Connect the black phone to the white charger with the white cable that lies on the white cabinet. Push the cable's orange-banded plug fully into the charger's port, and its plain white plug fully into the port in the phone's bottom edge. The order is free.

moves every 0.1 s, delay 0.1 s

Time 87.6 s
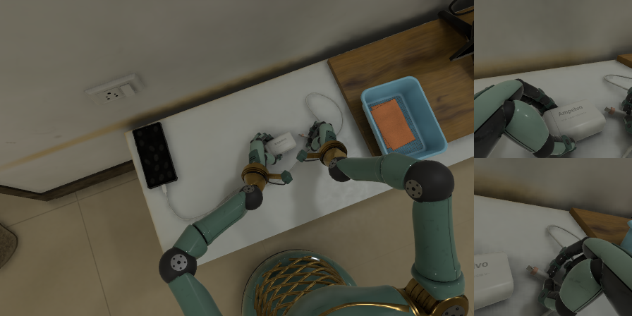C577 R547728316466593514539501592000t514530591i518544592m505537555e577642271 L522724308559574531547500412037t513488604i517438605m504437605e470675236

hold
hold
hold
R500498499 L501501499
R500496500501499500500 L503501500
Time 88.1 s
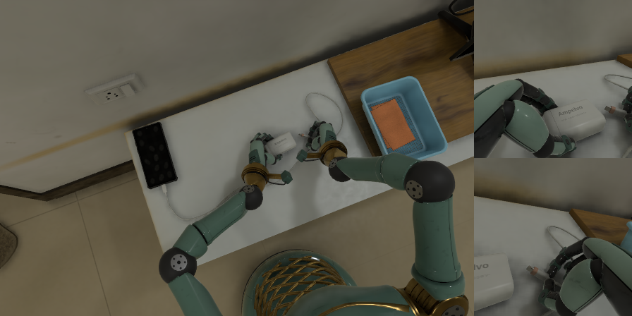C577 R547728316466593514539500592000t514530591i518544592m505538553e577641271 L522724308559574531547500412037t513488604i517438605m504437605e470675236

R501497501501495499500 L504501501
R501499502500491498500 L503501501
R501500503501488497500 L503501501
R502499505501485496500 L504500501
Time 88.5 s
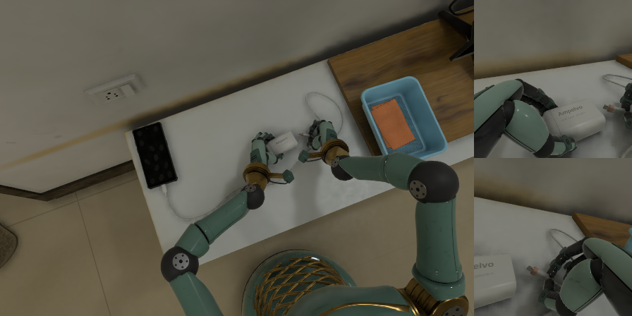C577 R547727317467594511529499596000t514530591i518544592m505538553e579641271 L523724308559574532547500412037t513488604i517438605m504438605e471675237

R501499505501484496500t502509495 L504500500
R501499504501484496500 L503501500
R501499504501484496500 L503501501
R501499505501484496500 L503501501
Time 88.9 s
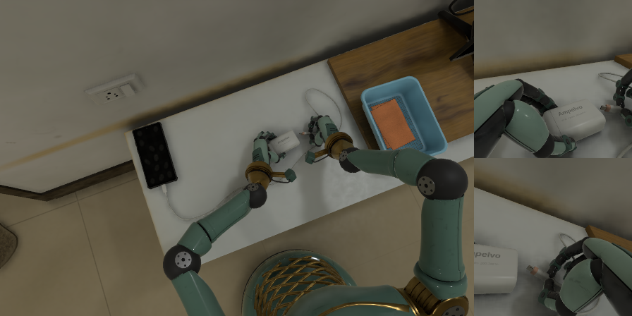C577 R547727319471595505505496600000t515530591i518544592m505538553e584641272 L524724309559574532547500412037t513488604i516438605m504438605e472676237

R501500505501484496500 L503501500
R500500504501485497500 L503501500
R500499503501487497500
R501499503501489497500 L501502499
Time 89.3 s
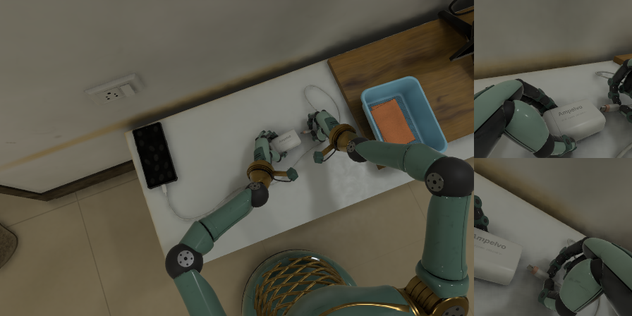C577 R548727321476597500481496598000t515530591i518544592m505538553e587643273 L525724310559574532547500412037t513488604i516438605m504438605e473676238

R501499502501492498500 L501502499t503460486i501526491m499513496
R500500501501494499500
R500500500
Rt503509495
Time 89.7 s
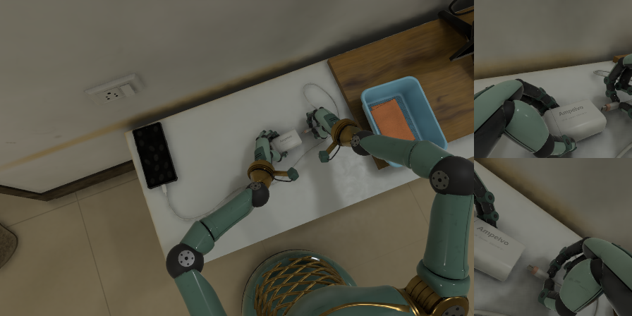C577 R548727322479598498469495595000t515530591i518544592m505538553e589644273 L526724310559574532547501412037t513488604i521439605m503438605e473676238

hold
hold
hold
hold
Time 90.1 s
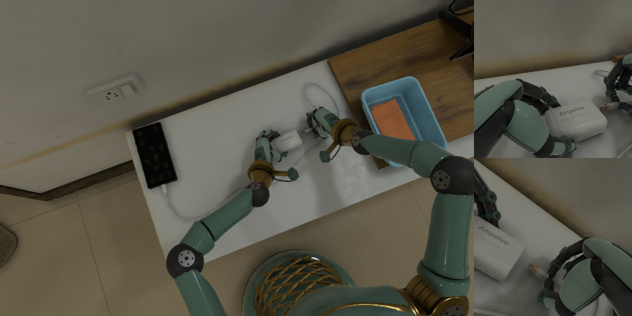C577 R548726322478598498469495595000t515530591i518544592m505538553e589644273 L526724310559574532547501412037t513488605i521439605m503438605e473676238

R499500498501497500500
R498499496503495500500
R498499496503495500500 Lt505459485i496525491m500513496
R498499496503495501500
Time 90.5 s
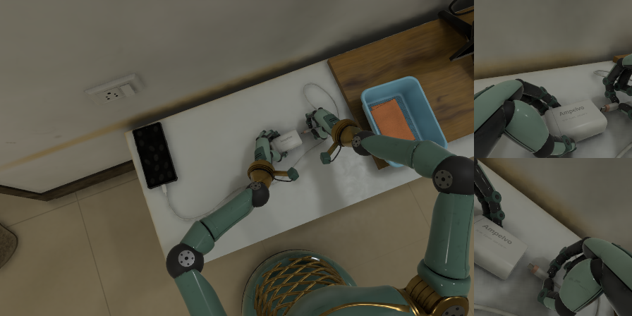C577 R548726321478598500465492593000t515530591i518544592m505538553e591645274 L526724310559574532547501412037t513488605i521439605m503438605e473676238

R498499497502497501500
R498500498
R498500498
hold
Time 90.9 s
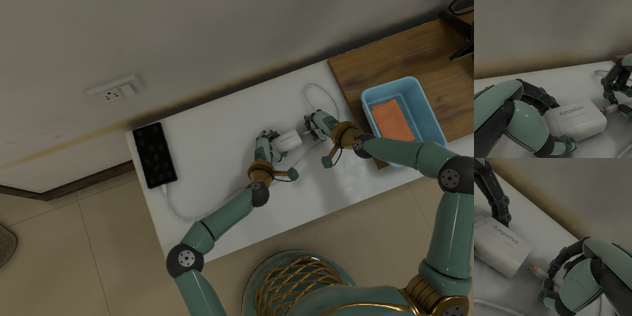C577 R547726320478597501462490592000t515530591i518544592m505538553e593645274 L526724310559574532547500412037t513488605i520439605m504438605e473676238

R499499499
hold
R500500499
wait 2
R499500500500499500500
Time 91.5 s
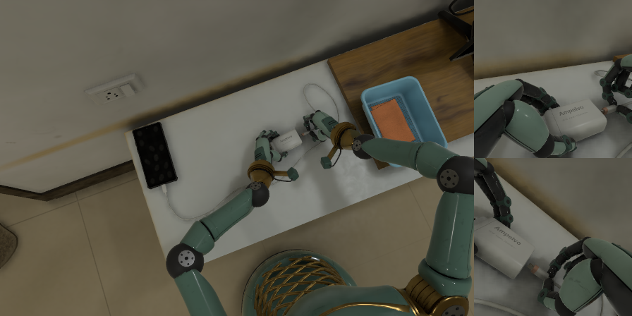C577 R546726320478597501462490592000t515530591i518544592m505538553e593645274 L526724310559574532547500412037t513488605i520439605m504438605e473676238

R498500500
hold
R498500499
hold
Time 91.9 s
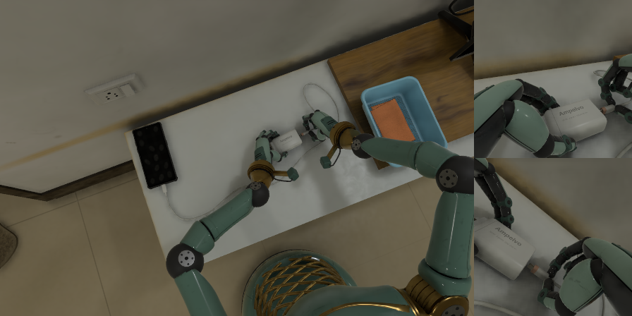C577 R546726320478597501461490591000t515530591i518544592m505538553e592646274 L526724310559574532547500412037t513488605i520439605m504438605e473676238

R499500499
R499499499
hold
R499500498
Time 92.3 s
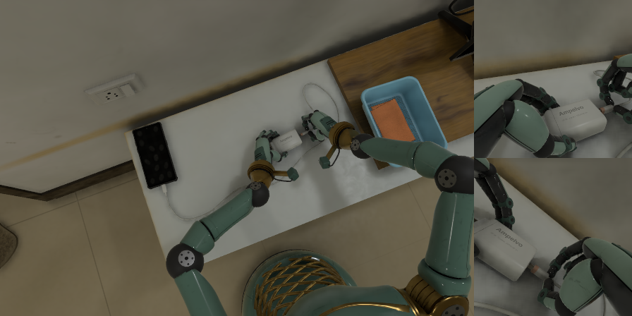C577 R545726320478597501461490591000t515530591i518544592m505538553e592645274 L526724310559574532547500412037t513488605i520439605m504438605e473676238

R499501498
hold
Rt504511495i501489493 Lt506459485i497526490
R499499499t504513493i501488491
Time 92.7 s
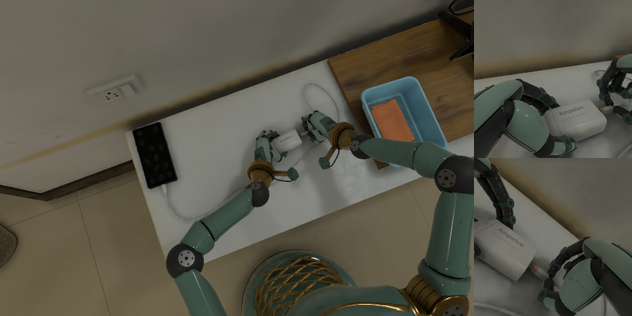C577 R545726320478597501461490591000t515530591i518544592m505538553e592646274 L526724310559574532547500412037t513488605i519439605m504438605e473676238

Rt503512494i501489492
R499499499t500510495i502491494 L501503499
R498499499t499512494i502490494 Lt501459485m501511497
Rt500513492i503488492
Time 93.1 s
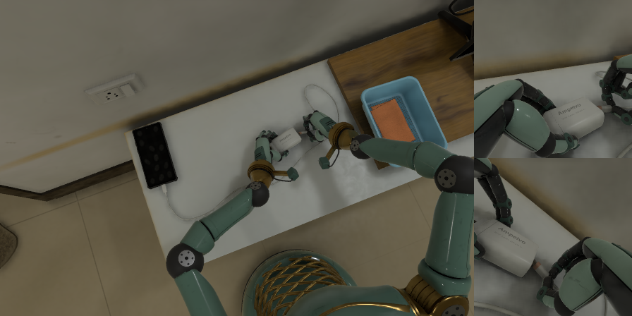C577 R545726320478597501461490591000t517531590i516542591m506538553e592645274 L526724310559574532547501412037t517488605i514438605m503439604e473676238

R498500498t500515491i503487490
Rt501517489i504485488 Lt499459485
Rt501518488i504483487
hold
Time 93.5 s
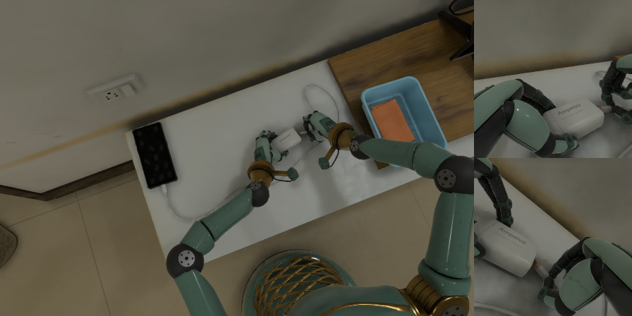C577 R545726320478597501461490591000t516532591i516543592m506538553e591645274 L525724310559574532547501412037t516488605i514438605m503439605e473676238

hold
Ri504483486 Lt499459485
L501504499499499499500
L501505499499498499500
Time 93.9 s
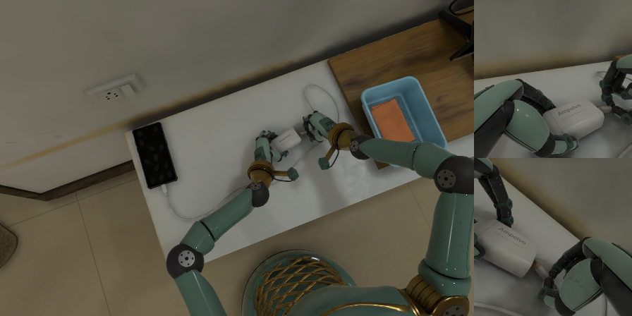C577 R545726319478597501461490591000t516532591i516542592m506538553e591645274 L525724310559574532547501412037t515488605i514438605m503439605e473676238

L502506499500498500500t499460485
R498499500500499500500 L502506499500498500500
R498499500500497500500 L501506499499498500500
R498499501500496500500
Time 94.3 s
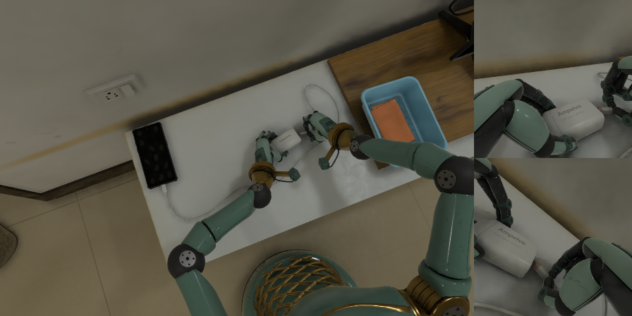C577 R545726320478597500460490591000t516532591i516542592m506538553e592646274 L526724310558574535550501414037t514489605i514439604m503439605e473677238

R498499502500496500500
R498499501500496500500 L501506499t499459485
R498499501501496500500
R498499502501495500500
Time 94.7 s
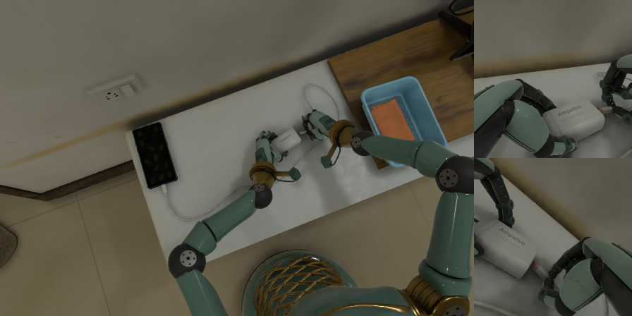C577 R545726320478598499454490588000t516532591i516542592m506538553e593647275 L526724310557574535551501414037t513489604i514439604m503439604e474677238

R498498502500495500500
R498498501500496500500
R498499501500496500500
R498500501500497500500
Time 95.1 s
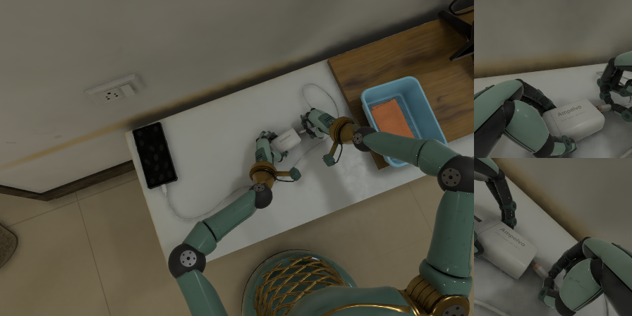C577 R544726321478598498448490585000t516532591i516542592m506538553e595649275 L526724310557574535551501414037t513489604i514439604m503439604e474677238

R498500501500498500500
R498499500500498500500
hold
hold
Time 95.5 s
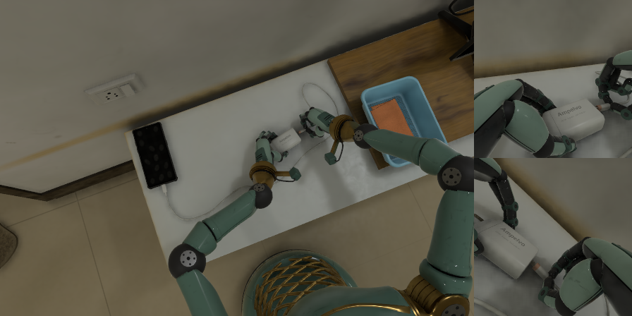C577 R544726321478598497445490583000t516532591i516542592m506538553e595649275 L526724310557574535551501414037t513489604i514439604m503439604e474677238

R499500500
R500500501499499499500
R500500501498498498500 Lt498459485
R501500501498497497500t502517489i504484487
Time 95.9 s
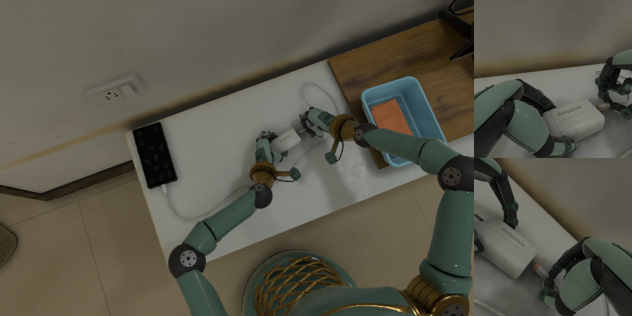C577 R544726322479598495444492582000t516532591i516542592m506538553e594650275 L526724310558574535551501414037t513489604i514439604m503439604e474677238

R501500501497497496500t501513492i503488491m500500499
R500501500497496495500t500509495i502491494 L500507499499500500500
R499501500497496495500
R500501500497497496500
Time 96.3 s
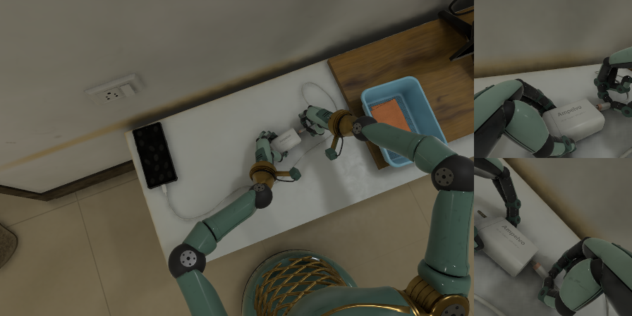C577 R544726322486599490439499579000t516532591i516542592m506538552e591649275 L526724310558574535551501414037t512489604i514439604m503439604e474677238

R500500500497497497500t500507497i502493496m500500501
R500500500498498498500t499505498i501495497m500500502
Rm500499504 L501507499
Le501507499
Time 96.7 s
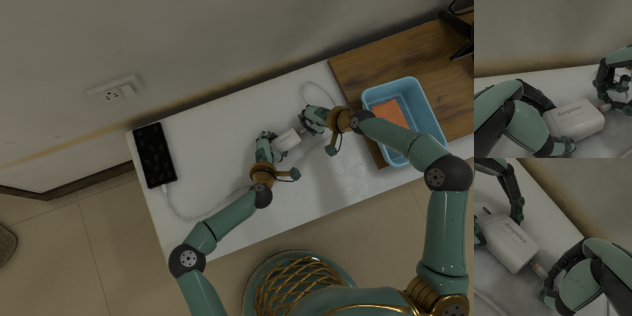C577 R545726322490599486436504577000t515531591i516543592m506538553e589649276 L526724310558574535551501414037t512489604i514439604m503439604e474677238

hold
Lt504459485i502525492m501513496
hold
R499500500
Rt500505497m500500502 L501506499
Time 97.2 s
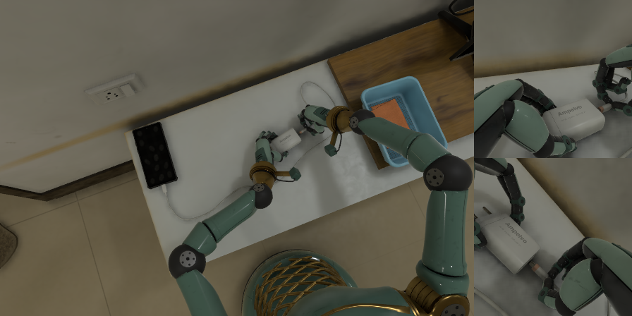C577 R544726322490599486436504577000t515531591i516543592m506537556e589649276 L526724310557574535551501414037t514489605i515439605m504439604e474678238

R499501500
hold
R499500499
hold
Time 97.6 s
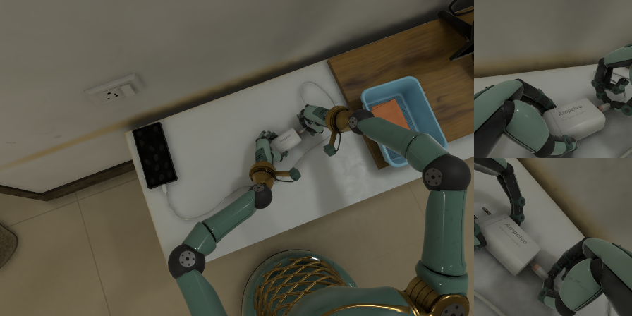C577 R544726322490599486437504577000t515531591i516543592m506537557e589649276 L526724310557574535551501414037t514489605i516439605m504439604e473678238

R499500499
hold
R499501499
hold
R499500499
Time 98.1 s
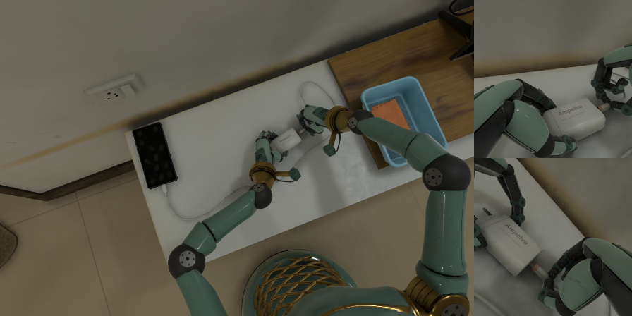C577 R544726322490599486437504577000t515531591i516543592m506537558e588649276 L526724310557574535551501414037t514489605i516439605m504439604e473678238

hold
R499499499m500500501
hold
hold
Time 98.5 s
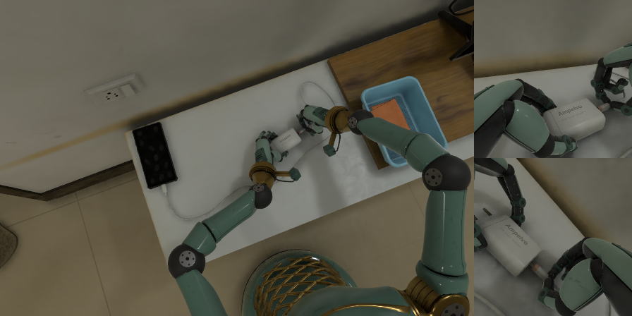C577 R544726322490599486437504577000t515531591i516543592m506537558e588649276 L525724310557574535551501414037t514489605i516439605m504439604e473678238

Rt500506497i501494496
Rt500507496
R498500498t500508496i501493495
hold
Rt500509495i501491494m500500499
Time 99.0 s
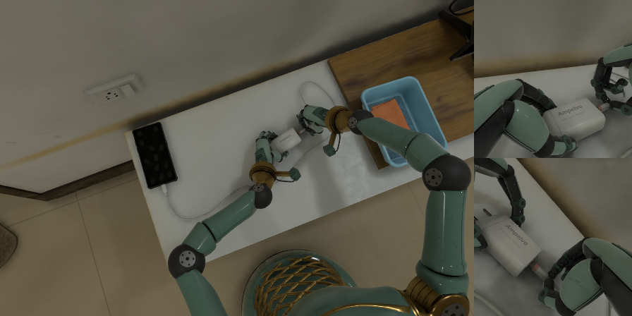C577 R544726322490599487437504577000t516532591i518543593m506537558e588649275 L526724310557574535551501414037t514489605i516439605m504439604e473678238

hold
R498500497
Rt501509495i500490493
hold
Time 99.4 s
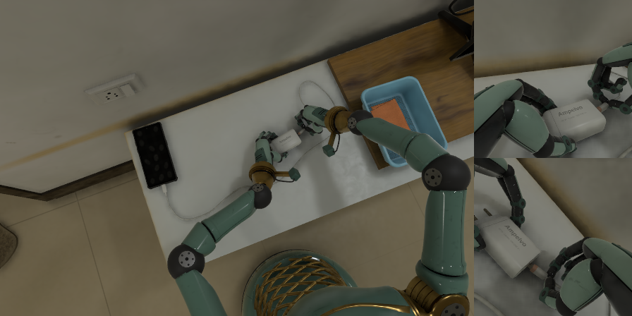C577 R543726322490599486437504577000t514532591i517543593m506537557e588649276 L525724309558574534551500414037t513489604i516439605m504439604e473677238

Rt502511494i501489492m500500499
Rm500500498
R500501498500501500500t502512493i502488491
R500501497500502500500m500500498
